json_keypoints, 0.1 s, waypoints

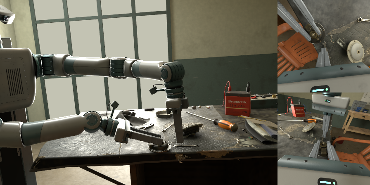R 756 353 40, 58 74 -35, 79 -61 0, 30. L 811 415 34, 7 4 -100, -48 88 0, 0. Camera 1316 -231 370, -73 66 -18, 67 74 -7
{"right": {"points": [687.1, 264.0, 82.0, 736.5, 368.0, 40.0, 776.0, 337.2, 40.1]}, "left": {"points": [802.9, 410.5, 153.6, 806.0, 424.0, 34.0, 815.5, 406.4, 33.9]}}

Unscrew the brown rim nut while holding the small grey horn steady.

{"right": {"points": [687.7, 265.1, 75.3, 748.2, 358.4, 29.0, 764.1, 345.9, 28.9]}, "left": {"points": [808.7, 389.7, 154.5, 819.7, 398.8, 34.9, 819.0, 378.8, 35.0]}}
